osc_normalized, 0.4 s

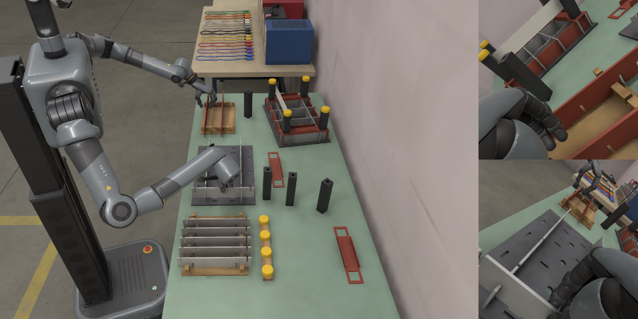R 491 -200 74, 0 4 -100, 27 96 4, 0, tips 16 38 123, 24 53 125, 6 53 124, -13 53 121. L 579 381 84, 0 0 -100, -95 32 0, 30, tips 17 -24 124, 26 -70 125, 6 -70 125, -15 -70 121. Base. Camera 239 -1153 1044, 24 73 -64, 95 -32 -1

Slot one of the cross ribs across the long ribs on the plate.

[0.003, 0.001, -0.092, 0.000, 0.000, 0.000, 1.00, 0.000, 0.000, 0.000, 0.000, 0.000, 0.000, 0.000, 0.000, 0.000, 0.000, 0.000, 0.000, 0.000, 0.000, 0.000, 0.000, 0.000, 0.000, 0.38, 0.000, 0.000, 0.000, 0.000, 0.000, 0.000, 0.000, 0.000, 0.000, 0.000, 0.000, 0.000, 0.000, 0.000, 0.000]
